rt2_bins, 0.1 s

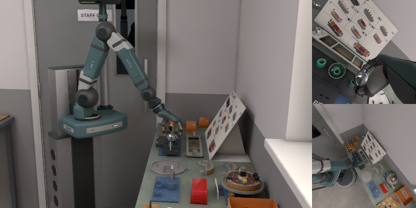R 389 280 78, 0 0 -100, 78 62 0, 42, tips 16 17 124, 23 74 125, 6 74 126. Base. Camera 1625 -811 627, -76 61 -23, 62 78 1

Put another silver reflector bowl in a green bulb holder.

0 127 128 127 128 128 128 183 128 128 128 128 128 128 128 128 128 128 128 128
